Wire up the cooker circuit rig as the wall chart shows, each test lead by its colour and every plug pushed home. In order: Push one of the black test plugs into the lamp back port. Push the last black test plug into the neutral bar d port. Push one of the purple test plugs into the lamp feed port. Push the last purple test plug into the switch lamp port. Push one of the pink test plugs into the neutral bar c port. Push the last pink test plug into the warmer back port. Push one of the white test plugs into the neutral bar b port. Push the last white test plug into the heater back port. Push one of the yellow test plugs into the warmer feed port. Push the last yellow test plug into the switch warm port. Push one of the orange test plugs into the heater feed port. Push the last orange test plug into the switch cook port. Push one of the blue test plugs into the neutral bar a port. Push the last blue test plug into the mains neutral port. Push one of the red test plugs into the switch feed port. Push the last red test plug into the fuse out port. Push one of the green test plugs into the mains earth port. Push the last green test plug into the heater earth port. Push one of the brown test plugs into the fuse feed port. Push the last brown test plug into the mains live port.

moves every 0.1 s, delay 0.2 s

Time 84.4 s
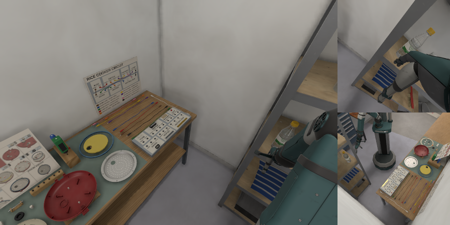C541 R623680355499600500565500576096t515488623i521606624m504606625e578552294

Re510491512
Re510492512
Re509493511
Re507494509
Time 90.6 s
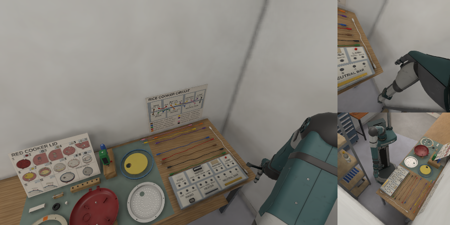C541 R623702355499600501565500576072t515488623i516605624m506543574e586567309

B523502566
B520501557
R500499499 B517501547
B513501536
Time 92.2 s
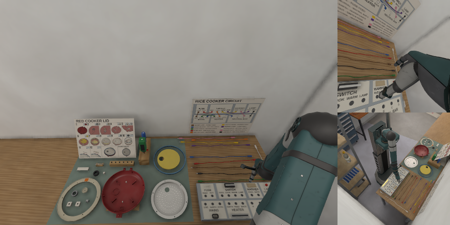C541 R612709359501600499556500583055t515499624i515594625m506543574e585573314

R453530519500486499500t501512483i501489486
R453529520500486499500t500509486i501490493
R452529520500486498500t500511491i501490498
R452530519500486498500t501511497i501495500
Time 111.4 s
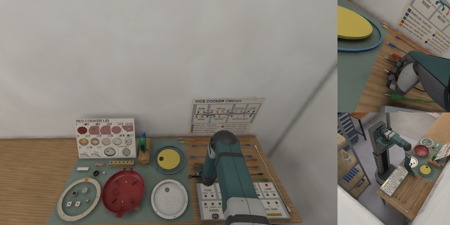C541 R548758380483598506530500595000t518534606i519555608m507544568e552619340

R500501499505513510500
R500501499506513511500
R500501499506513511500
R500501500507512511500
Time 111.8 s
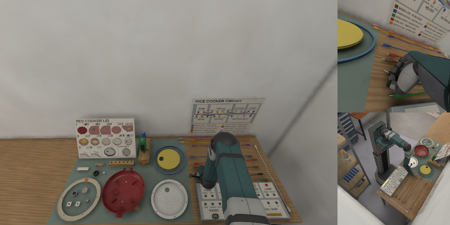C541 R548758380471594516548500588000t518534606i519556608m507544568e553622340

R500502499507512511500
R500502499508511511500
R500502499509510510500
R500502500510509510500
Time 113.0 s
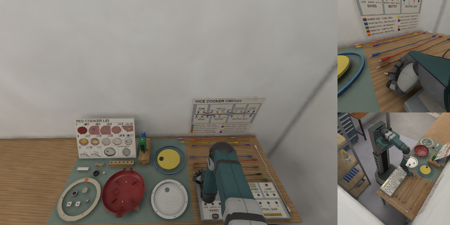C541 R547758381453572551574500567001t518534606i519556608m507544568e553634339

Rt500504498i500495497
Rt501511495i502489494
Rt501518490i503483489m500500498
Rt502521487i504480486m500500497
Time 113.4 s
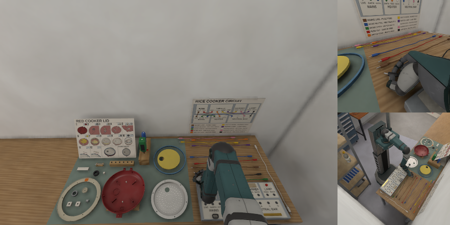C541 R547758381453572552574500567000t518534606i519556608m507544568e553635339

Rt502522486
Ri504480485m500500497
Rm500501498
Rm500501498
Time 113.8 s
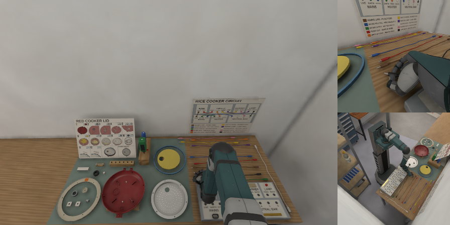C541 R547758381453572552574500567000t518534606i519555609m507544566e553634339

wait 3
R500500500
R501492501500499498500
R503483504502498496500
R506476508506496492500
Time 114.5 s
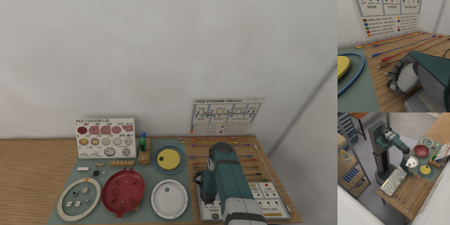C541 R547758381453572552574500567000t518535607i519555609m507545563e553633339

R508475512509494488500
R508475514510494485500
R508474515510494484500
R509474514510494484500
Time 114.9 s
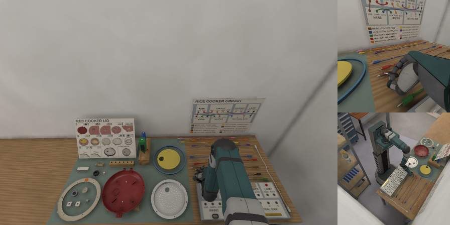C541 R550748385460573555568484571000t518535607i519555609m507545563e555628340

R509475514510495484500
R508475513510496484500
R508475514510496484500
R509475514510497483500
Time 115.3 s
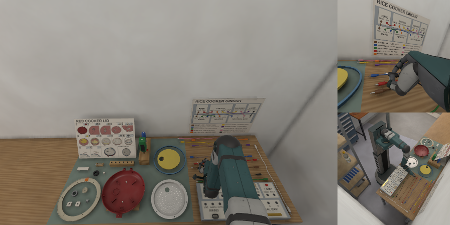C541 R554737391472573563556459572000t518535607i519555609m507545563e556624340

R509476514510497483500
R509476514509498483500
R508475514509499483500
R509473515509499483500
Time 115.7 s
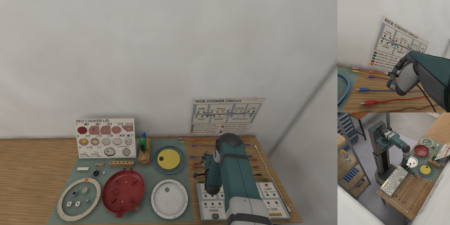C541 R559727397487569572540438567000t518535607i519555609m507545563e557621340

R510472516509500482500
R511471517508501482500
R511470518508501482500
R512467519508502482500
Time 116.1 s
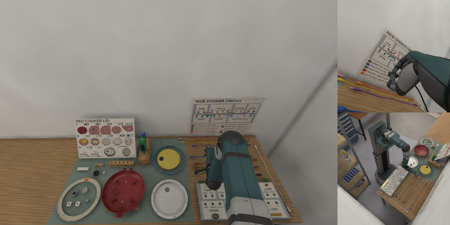C541 R563715404503561579521422559000t518535607i519555609m507545563e559617339

R513466520507502482500
R513466521507503482500
R513465522507504482500
R514465522507504482500
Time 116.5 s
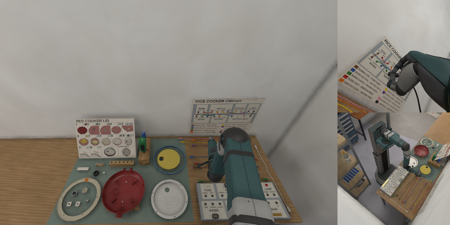C541 R569701412520549585501413550000t518535607i519555609m507545563e560611339

R514465521506505482500
R514465522506505482500
R514465521506506483500
R515466516506507483500
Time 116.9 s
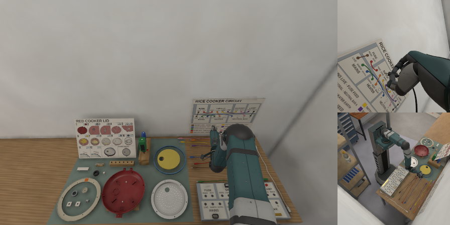C541 R575685421537534587480412543000t518535607i519555609m507545563e561606338

R518467510505508483500
R523470500503509483500
R527471491501511484500
R529472485500511484500
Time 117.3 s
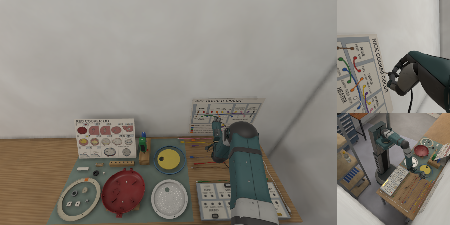C541 R583671427552516584463416539000t518535607i519555609m507545563e563601336

R531474483500512485500
R535485479498512488500
R541497474496512492500
R544507470495511496500
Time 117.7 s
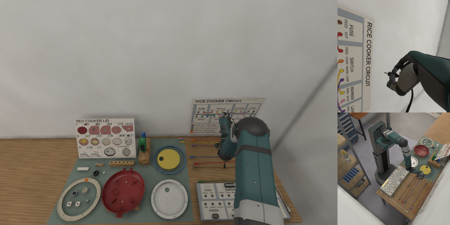C541 R595659420567503574452426546000t518535607i519555609m507545563e568594333

R544513469495510499500
R544516468495510500500
R544517468495510500500
R543519467493510501500
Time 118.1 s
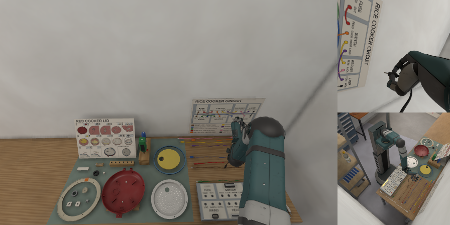C541 R613663408577504563456432559000t518535607i519555609m507545563e578593329

R541521466492510502500
R538524466491510503500
R536528465489509504500
R532531466488509506500
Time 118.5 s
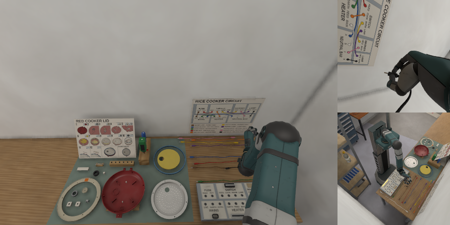C541 R630671394585511551466438571000t518535607i519555609m507545563e587594325

R529533465486508507500
R526535465485508508500
R524536466485508509500
R524537466485507509500
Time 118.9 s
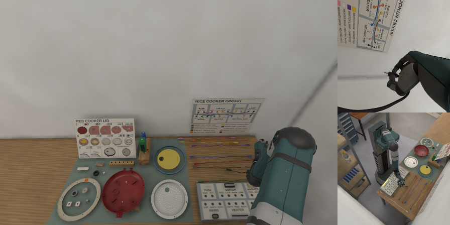C541 R643685379589527537480450584000t518535607i519555609m507545563e595595320

R524536465485507509500
R522535464484507508500
R521535464482506506500
R519534465481504504500
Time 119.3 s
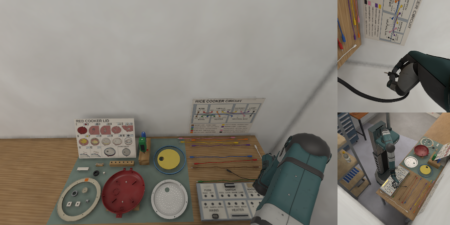C541 R652701364588544520494468594000t518535607i519555609m507545563e602597315

R518534467482503503500
R514536473485502502500
R509539480489501502500
R504539489
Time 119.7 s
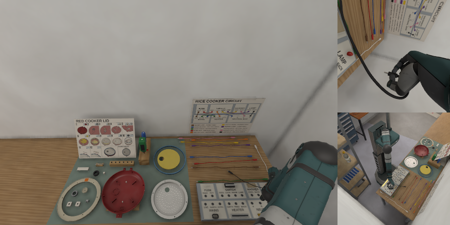C541 R660716350586551503501492600000t518535607i519555609m507545563e608602310

R502536496
R500529499499500500500
R500520500
R499510500
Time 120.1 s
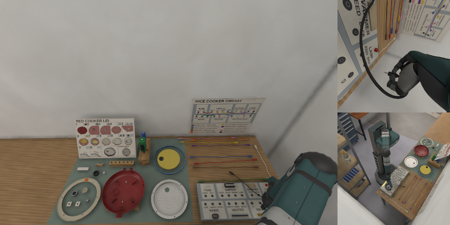C541 R662732346585552499502500600000t518535607i519555609m507545563e610615310

hold
hold
hold
hold
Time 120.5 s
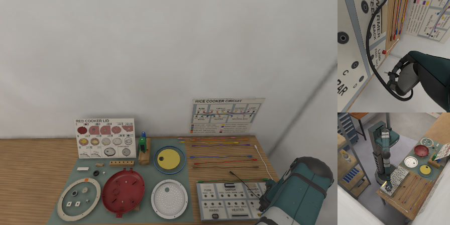C541 R662736345585552499502500600000t518535607i519555609m507545563e610617310

hold
hold
hold
hold
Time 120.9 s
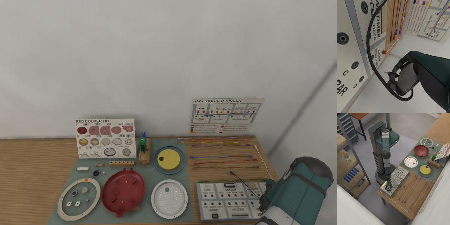C541 R662736345585552499501500600000t518535607i519555609m507545563e610617311

R500505500500501503500
R500511500500502506500
R500514500500503507500
R500514500501503507500
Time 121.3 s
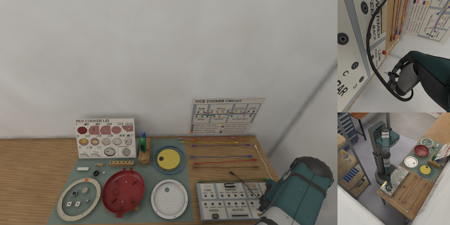C541 R662737345584555498502500600000t518535607i519555609m507545563e611618310

R500511499501503506500
R500507500500502504500
R500505500
R499503500
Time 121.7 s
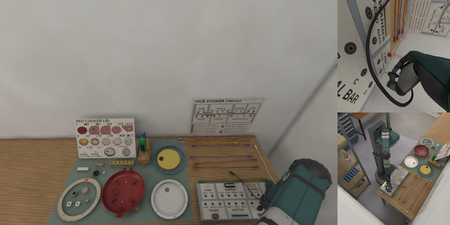C541 R661743345578562495506500600000t518535607i519555609m507545563e611620310

R499502500
R499502500
R499501499
R498501499
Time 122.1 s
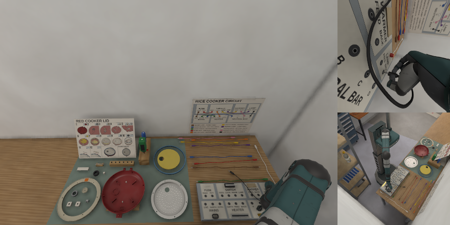C541 R661744345578563495507500600000t518535607i519555609m507545563e611621310

R498500499
R498500499
R498501499
R498501499
